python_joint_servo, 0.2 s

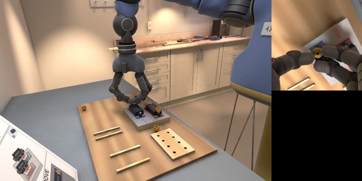R joints 119 43 -120 130 -70 10 28, 586 -210 60, 0 0 -100, -83 56 0, 4, tips 0 -16 159, 15 17 160, -15 5 158. Torso joints 607. Camera 749 333 319, -30 -89 -36, -94 34 -6
arm.servo_j([2.078, 0.748, -2.086, 2.273, -1.224, 0.174, 0.481])
arm.gripper.move(0.004)
arm.move_thumb(0.000, -0.016, 0.159)
arm.move_index(0.015, 0.017, 0.160)
arm.move_middle(-0.015, 0.005, 0.158)
torso.move(0.607)

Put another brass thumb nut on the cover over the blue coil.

arm.servo_j([2.063, 0.756, -2.073, 2.266, -1.237, 0.170, 0.888])
arm.gripper.move(0.000)
arm.move_thumb(0.000, -0.012, 0.157)
arm.move_index(0.015, 0.009, 0.157)
torso.move(0.608)
